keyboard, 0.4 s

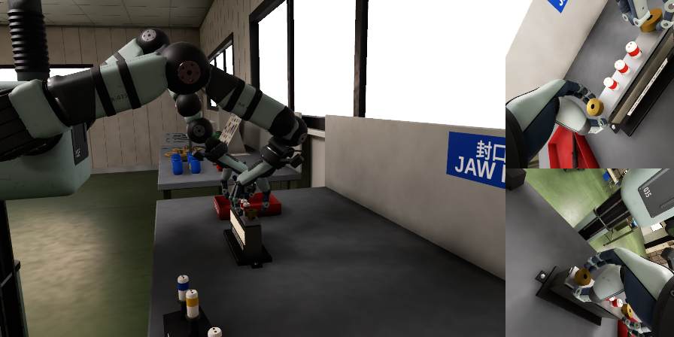R -9 251 836, 1 100 2, -100 1 -4, 39, tips 13 14 104, 20 66 105, 5 65 105, -8 34 55. L -49 257 998, -2 100 1, -100 -2 -2, 39, tips 13 -13 104, 20 -65 105, 5 -65 105, -8 -33 55. Base. Camera 1231, 0 18 98, 100 3 0

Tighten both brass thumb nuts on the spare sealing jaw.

R> d1 q37 L> r1 s1 i1 q37 l1 x1
